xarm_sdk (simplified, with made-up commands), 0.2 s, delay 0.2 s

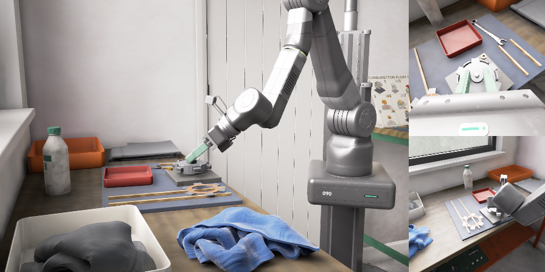R 394 -443 72, 1 -76 -65, -100 -2 0, 27. Camera 1455 -118 312, -95 -26 -16, -26 97 -1
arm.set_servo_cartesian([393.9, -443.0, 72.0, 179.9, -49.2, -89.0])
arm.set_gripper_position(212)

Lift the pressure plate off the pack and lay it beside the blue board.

arm.set_servo_cartesian([393.9, -443.3, 77.8, 179.9, -49.2, -88.9])
arm.set_gripper_position(4)
